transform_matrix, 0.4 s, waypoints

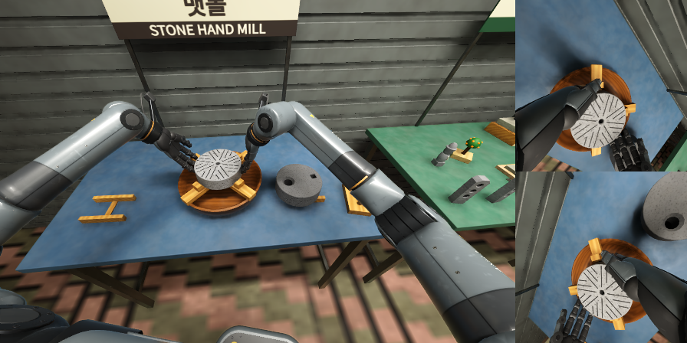R 594 178 996, 10 95 -31, 28 -33 -90, 26, tips 57 103 74, 33 142 97, 6 149 106, -22 141 100. L 586 259 993, 26 -92 -29, -21 -35 91, 25, tips 58 -103 74, 33 -141 99, 6 -149 106, -21 -140 101. Base. Camera 132 13 1375, 70 10 -71, 14 -99 0
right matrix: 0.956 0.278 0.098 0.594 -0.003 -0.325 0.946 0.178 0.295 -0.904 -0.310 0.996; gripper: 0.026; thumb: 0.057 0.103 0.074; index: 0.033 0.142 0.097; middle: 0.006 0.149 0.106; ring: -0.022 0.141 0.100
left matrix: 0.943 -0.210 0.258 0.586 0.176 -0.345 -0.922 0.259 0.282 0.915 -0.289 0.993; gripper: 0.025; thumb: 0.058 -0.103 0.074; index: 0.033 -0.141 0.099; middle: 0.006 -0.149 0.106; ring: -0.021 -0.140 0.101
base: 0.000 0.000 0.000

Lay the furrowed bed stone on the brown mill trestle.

right matrix: 0.958 0.274 0.088 0.592 -0.023 -0.230 0.973 0.145 0.287 -0.934 -0.213 1.013; gripper: 0.018; middle: 0.006 0.135 0.117; ring: -0.019 0.118 0.117
left matrix: 0.941 -0.223 0.255 0.587 0.198 -0.248 -0.948 0.301 0.275 0.943 -0.189 1.011; gripper: 0.014; index: 0.033 -0.143 0.095; middle: 0.006 -0.127 0.122; ring: -0.019 -0.119 0.117
